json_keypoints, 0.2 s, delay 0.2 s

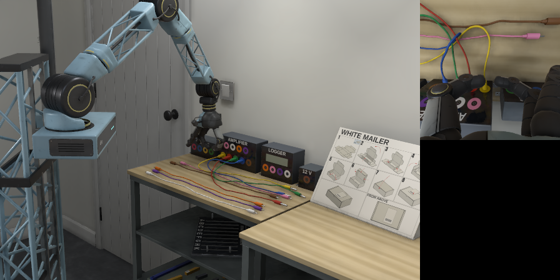R 535 547 78, 6 -2 -100, -67 74 -5, 16, tips 0 -21 158, 30 122 159, 0 18 160, -30 123 158. Base. Camera 548 -1797 757, -1 97 -26, 100 1 1
{"arm": {"points": [527.3, 548.4, 197.3, 547.2, 533.2, 78.5, 522.8, 560.0, 76.6], "thumb": [0.0, -21.1, 157.8], "index": [30.3, 122.3, 159.2], "middle": [0.0, 18.4, 159.8], "ring": [-30.3, 122.9, 158.2]}, "base": [0.0, 0.0, 0.000]}

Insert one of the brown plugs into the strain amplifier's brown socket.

{"arm": {"points": [457.4, 542.9, 210.3, 463.4, 526.0, 90.3, 455.8, 561.7, 90.4], "thumb": [0.0, -21.9, 157.6], "index": [30.3, 125.3, 156.9], "middle": [0.0, 18.9, 159.7], "ring": [-30.3, 123.9, 157.0]}, "base": [0.2, 0.0, 0.000]}
